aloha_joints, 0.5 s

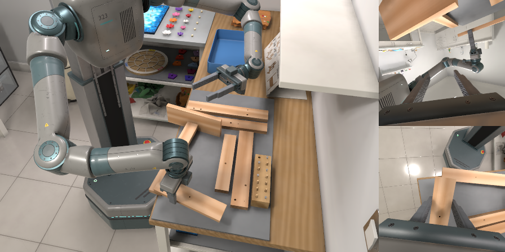R joints 60 34 -62 86 75 -98 29, 629 -210 887, -14 12 -98, -28 95 16, 60. L joints 59 56 -85 107 -10 51 70, 471 89 1054, -20 -98 0, 98 -20 1, 78. Torso joints 771. Base. Camera 1085 -628 1818, -49 51 -71, 73 68 -1
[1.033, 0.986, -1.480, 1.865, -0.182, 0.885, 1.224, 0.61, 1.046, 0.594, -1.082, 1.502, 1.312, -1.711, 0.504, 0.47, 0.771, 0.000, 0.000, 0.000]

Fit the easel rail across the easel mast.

[0.941, 1.008, -1.446, 2.103, -0.147, 0.485, 1.174, 0.61, 0.934, 0.631, -0.873, 1.587, 1.712, -1.682, 1.054, 0.39, 0.771, 0.000, 0.000, 0.000]
